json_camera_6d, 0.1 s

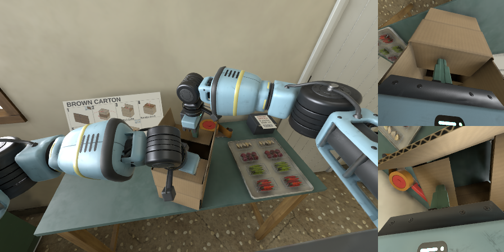R 26 31 610, 9 68 73, -34 71 -62, 0. L -14 127 496, 17 41 90, -93 -22 28, 0. Base. Head -9 40. Camera 620, 0 -76 -64
{"right": {"position": [0.026, 0.031, 0.610], "rotation": [0.937, 0.187, -0.296, -0.337, 0.708, -0.621], "gripper": 0.000}, "left": {"position": [-0.014, 0.127, 0.496], "rotation": [-0.313, 0.887, -0.341, -0.934, -0.222, 0.281], "gripper": 0.000}, "base": [0.000, 0.000, 0.000], "head": [-0.149, 0.701]}

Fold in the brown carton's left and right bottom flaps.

{"right": {"position": [0.025, 0.034, 0.613], "rotation": [0.938, 0.185, -0.294, -0.335, 0.706, -0.624], "gripper": 0.000}, "left": {"position": [-0.015, 0.133, 0.499], "rotation": [-0.316, 0.881, -0.353, -0.933, -0.222, 0.282], "gripper": 0.000}, "base": [0.000, 0.000, 0.000], "head": [-0.148, 0.701]}
